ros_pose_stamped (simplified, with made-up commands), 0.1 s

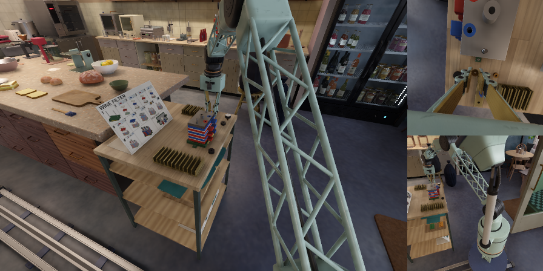R 937 -122 935, 1 0 -100, 63 77 0, 19. Base. Head -16 37. Camera 64 185 1465, 77 -23 -60, -28 -96 0
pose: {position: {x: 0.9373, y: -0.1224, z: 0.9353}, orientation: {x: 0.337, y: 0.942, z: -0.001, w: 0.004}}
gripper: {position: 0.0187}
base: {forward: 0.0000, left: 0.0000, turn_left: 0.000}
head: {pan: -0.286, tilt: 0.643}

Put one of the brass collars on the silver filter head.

pose: {position: {x: 0.9312, y: -0.1159, z: 0.9832}, orientation: {x: 0.337, y: 0.942, z: -0.002, w: 0.001}}
gripper: {position: 0.0160}
head: {pan: -0.284, tilt: 0.643}
